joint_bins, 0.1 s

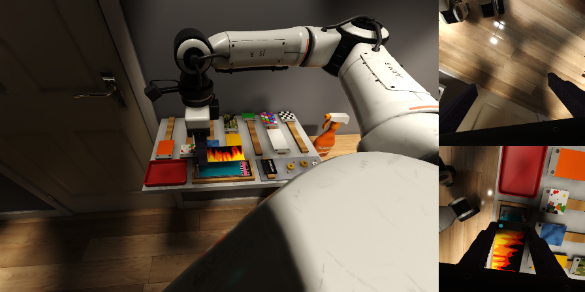R joints 101 54 -95 115 -83 91 7, 408 -228 101, 0 0 -100, 81 -59 0, 55. L joints 136 49 -112 104 121 -97 51, 405 245 254, 0 0 -100, 0 100 0, 128. Torso joints 361. Base. Head -40 46. Camera 131 -52 461, 53 -45 -72, -65 -76 0

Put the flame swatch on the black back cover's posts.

129 126 125 127 128 125 129 89 128 128 128 129 128 129 128 255 129 128 128 128 128 128
